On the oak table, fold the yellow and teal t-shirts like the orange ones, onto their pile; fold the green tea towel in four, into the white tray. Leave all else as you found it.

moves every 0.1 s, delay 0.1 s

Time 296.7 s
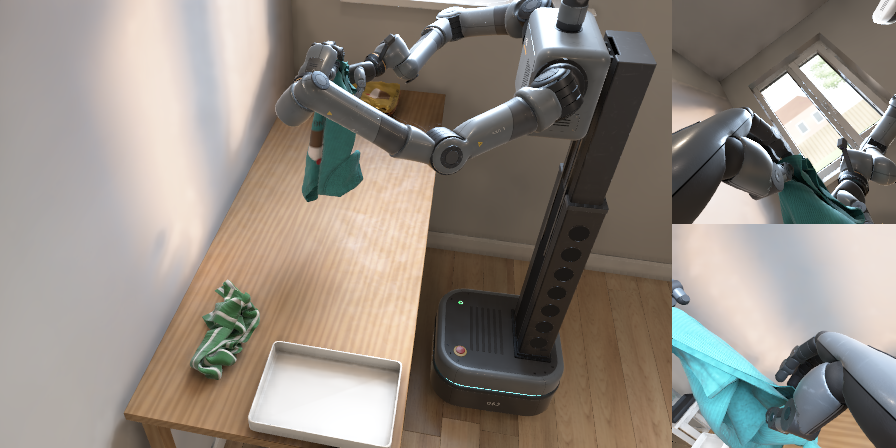C543 R512710601484541410402500518029t517526623i526570624m506573625r485571621e598704710 L506673579526550583485587453000t518453620i525438625m506442624r487447621e568702532

Rt500500501m500495500
Rt499500500i500499500m500499500
Rt500498500i500501500m500498500
Rt500503500i500498500r500496500
Rt501512497i499493499m500496499
Rt500501500i500497500m500496500
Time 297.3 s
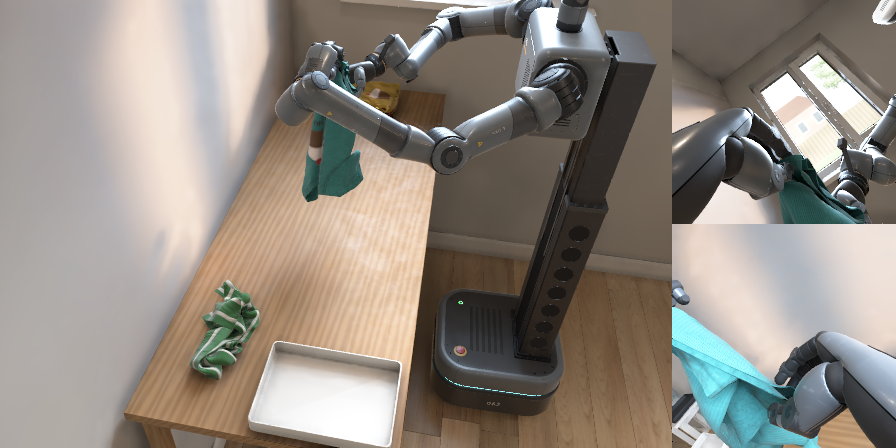C543 R512710601484541410402500518022t517529623i525566624m506568624r486566621e598704710 L506673579526550583485587453000t518453620i525438625m506442624r487447621e568702532

Rt501508498i500496499m500496499r500496500
Rt501513496i499493498m500495499r500496500
Rt503525490i499486495m500492497r500496500
Rt503524489i499485495m500492497r500497500
Rt503520490i499486495m500493498r500497500
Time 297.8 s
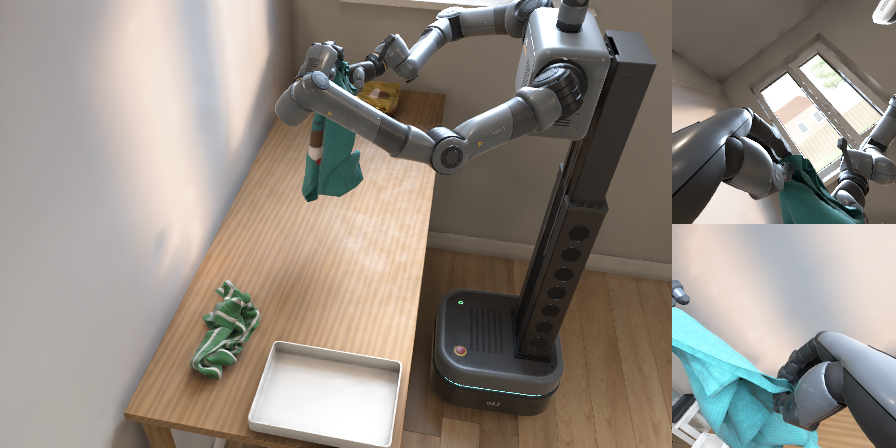C543 R512710601484541410402500518000t518543619i525558623m506561623r486561621e598704710 L506673579526550583485587453000t518453620i525438625m506442624r487447621e568702532

Rt503519490m500494498r500497500
Rt504519490i499484493m500494498r500497500
Rt504520490i499483493m500493498r500497500
hold
Rt504520490r500498500
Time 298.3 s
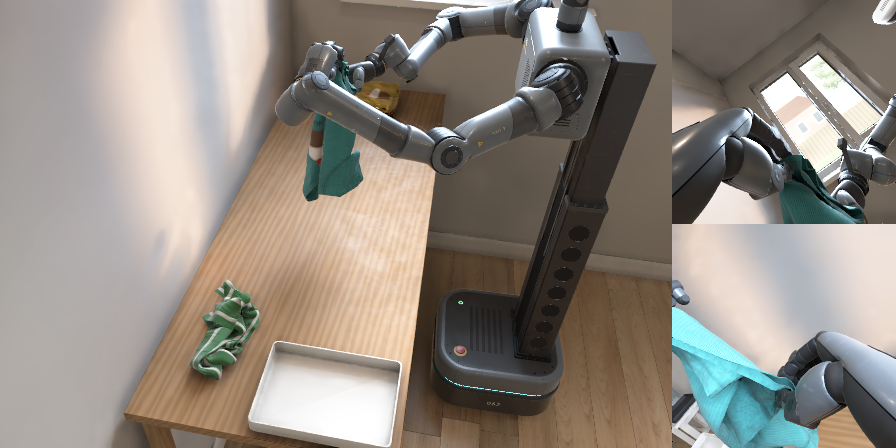C543 R512710601484541410402500518000t517546619i525559624m506557623r487556621e598704710 L506673579526550583485587453000t518453620i525438625m506442624r487447621e568702532

Rt504521489i499482493m500493497r500498500
Rm500492497
Ri498481492
Rt504522488r500499500
Rm500492497
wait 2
R501489504504500503500t504523488i498481492m500492496r500499500 L499501495
R501478508508500506500 L498502490
R501474510509501508500 L498502489
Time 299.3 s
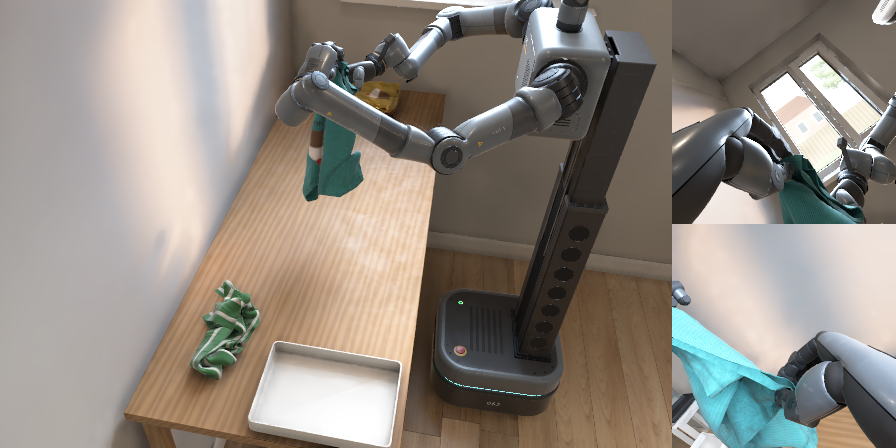C543 R512708601483542411402498518000t517546619i525558624m506556623r487553621e597703711 L506673579526550583485587453000t518453620i525438625m506442624r487447621e568702532

R502475509509501508500i498480492 L499503492500501500500
R502475510510501507500m500491496e500474508 L500504495
R502475511510501507500e500473507 L500504497
R503475510510501508500t504524487i498480491r500499500e502477507 L500505499499499500500
R503476510509502508500m500491496e502482505 L501506501499497500500
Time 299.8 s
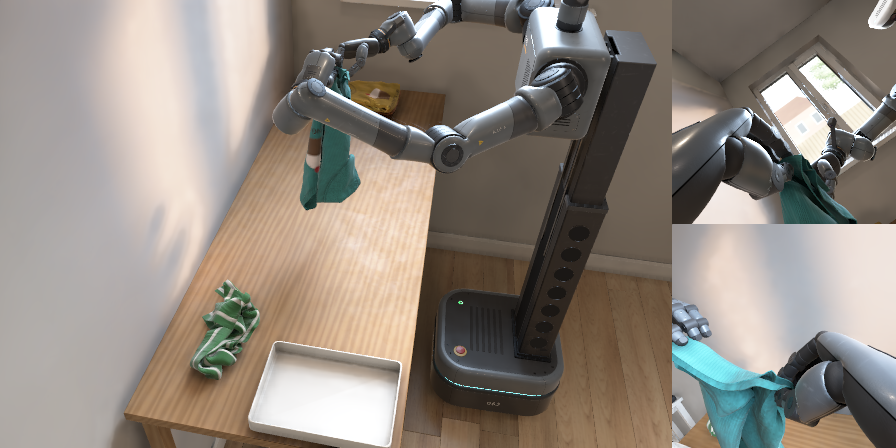C543 R512693608474556421404479517000t517546620i524558625m506556624r487553621e598688716 L505676575527550582485587453000t518453620i525438625m506442624r487447621e568701531

R503476509509503509500e503483505 L502506504499496501500
R503475510509503510500 L502507506499496501500
R503476510509503509500 L503508508499497500500
R503477511509503509500 L503509511499497500500
R503476511509503509500 L503510514499496500500
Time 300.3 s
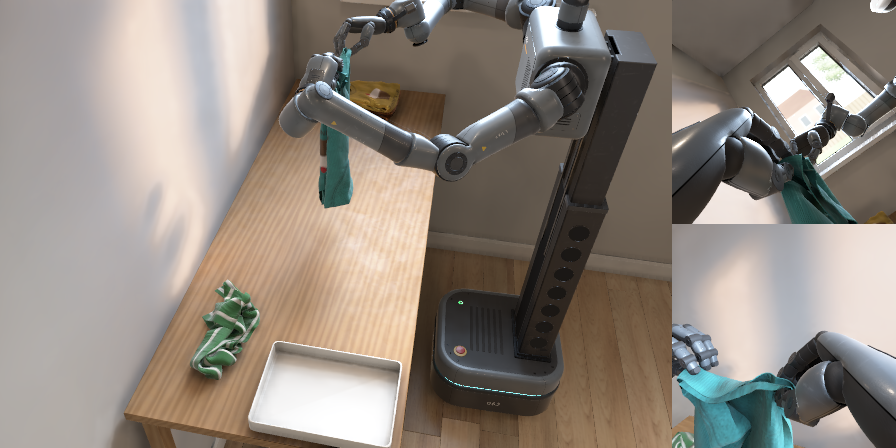C543 R513681614459562433410460517000t517546620i524558625m506556624r487552621e599679719 L506680578521552583487586450000t518453620i525438625m506442624r487447621e572708529

R503476511510504509500 L503511515499496500500
R504476510510503509500e505483503 L504511518499496500500e508516497
R504478510508503509500e506484503 L504510518500496501500
R502486506505502505500e503492502 L503507511
Re500497500
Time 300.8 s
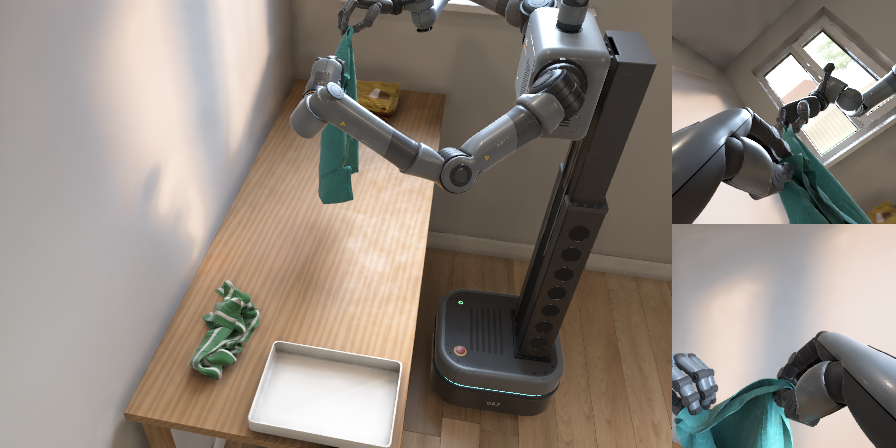C543 R514668620445564447419443515000t517546620i524558625m506556624r487552621e602672720 L508685586515553584490585448000t518453620i525438625m506442624r487447621e576715529

R500500500500500500500
hold
hold
L501499500
Lt503482490i498519492m500507496r500497500
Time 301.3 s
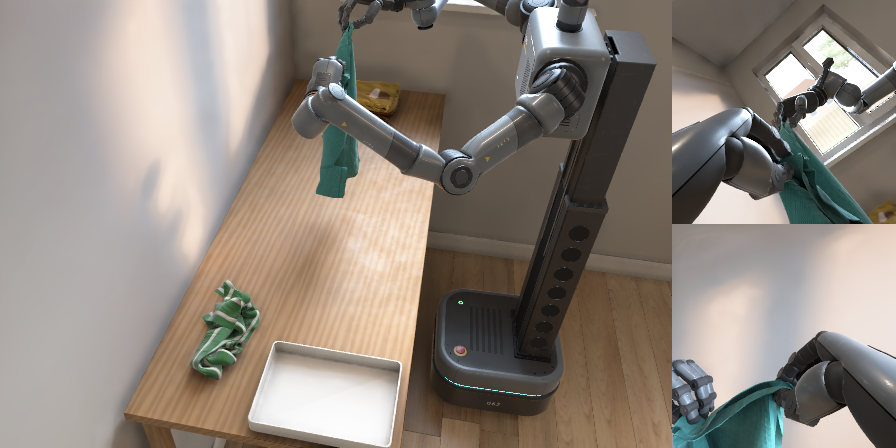C543 R514668620445565447419443514000t517546620i524558625m506556624r487552621e602672720 L508686587515553584490585448000t518453620i525438625m506442624r487447621e576715529

Lt500502499i500504497m500495499r499487501
Lt499525503i501489499m500483500r498478500
Lt499532504i502484500r498482500
R500500500 Lt499531503i502482501m500484501
Lt500515500i501491500m500493500r499493500
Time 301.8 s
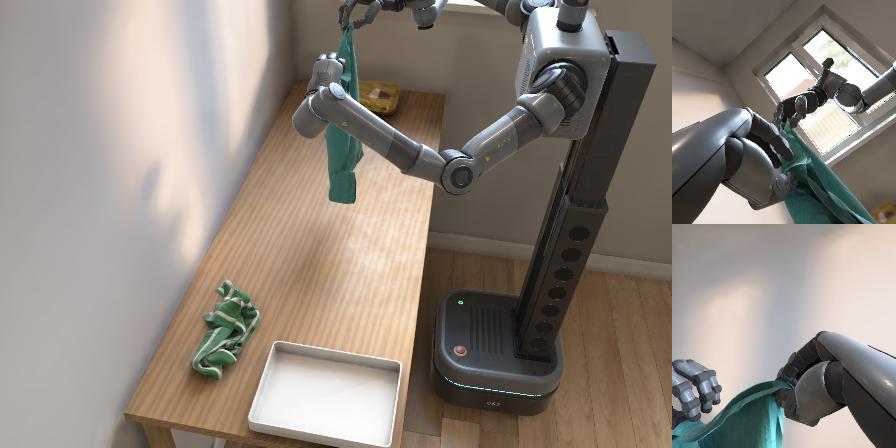C543 R514668620445565447419443514000t517546620i524558625m506556624r487552621e602672720 L508686587515553584490585448026t517471623i526430625m506428624r485428621e576715529

Lt500504500i500498500
hold
hold
hold
hold
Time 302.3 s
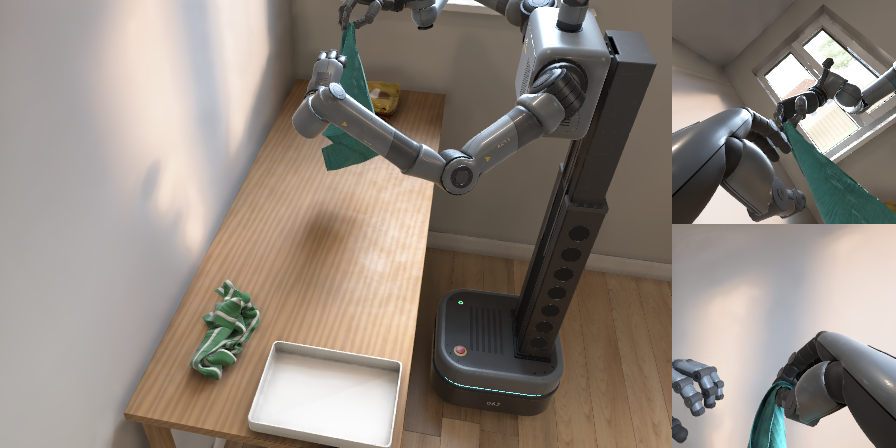C543 R514668620445565447419443514000t517546620i524558625m506556624r487552621e602672720 L508686587515553584490585448047t517485624i526422625m506421624r485421621e576715529

hold
hold
hold
hold
hold
